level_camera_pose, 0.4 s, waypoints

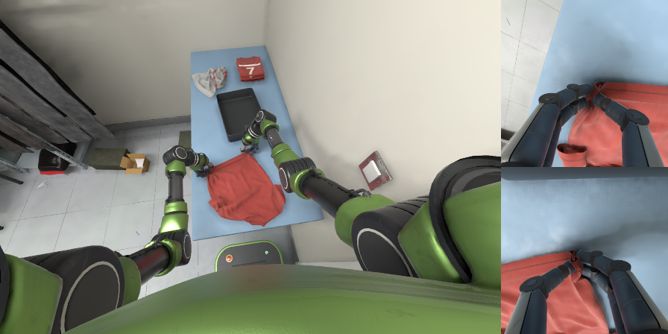R 2 852 546, 0 100 0, 94 0 35, 0, tips 0 -16 143, 12 -2 144, -12 -2 145. L -237 852 412, 0 100 0, 86 0 50, 0, tips 0 16 143, 12 3 143, -12 2 145. Base. Head -8 62. Camera 1698, 0 88 47, 100 0 0
R501713387500600500594500535000t500500500i500500500m500500500 L441713353500600500586500550000t500500500i500500500m500500500 B500500500 E500500

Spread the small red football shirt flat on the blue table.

R504697381500600502597499523000t500525488i500484491m500481489 L444697352500600501586500551000t500474487i500516490m500519487
